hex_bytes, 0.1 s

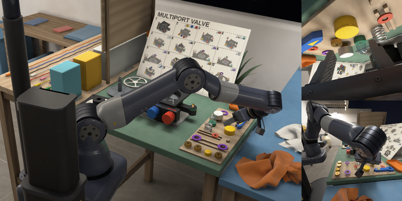R 362 799 1325, -42 71 56, -80 0 -60, 61. Base. Camera 870, 2 48 88, 100 -4 0

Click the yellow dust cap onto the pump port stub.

8477FE8498008008007E1800800800
